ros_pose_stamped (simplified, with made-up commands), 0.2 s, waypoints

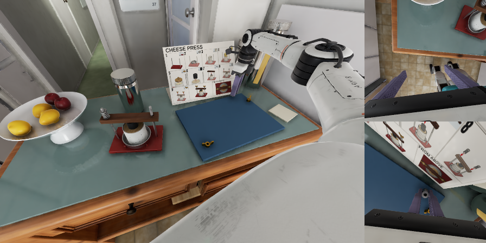R 517 -604 51, 0 0 -100, 30 -95 0, 21. L 347 272 229, 0 0 -100, 0 -100 0, 128. Base. Head -31 46. Camera 139 -42 455, 59 -36 -72, -52 -86 0
right_pose: {position: {x: 0.5169, y: -0.6036, z: 0.0507}, orientation: {x: 0.988, y: 0.153, z: 0.001, w: 0.000}}
right_gripper: {position: 0.0210}
left_pose: {position: {x: 0.3470, y: 0.2717, z: 0.2289}, orientation: {x: 1.000, y: 0.001, z: 0.000, w: 0.000}}
left_gripper: {position: 0.1280}
base: {forward: 0.0000, left: 0.0000, turn_left: 0.000}
head: {pan: -0.542, tilt: 0.805}

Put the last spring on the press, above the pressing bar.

right_pose: {position: {x: 0.5036, y: -0.5460, z: 0.1113}, orientation: {x: 0.987, y: 0.161, z: 0.000, w: 0.002}}
right_gripper: {position: 0.0181}
left_pose: {position: {x: 0.3464, y: 0.2718, z: 0.2291}, orientation: {x: 1.000, y: 0.000, z: 0.000, w: 0.000}}
base: {forward: 0.0000, left: 0.0000, turn_left: -0.001}
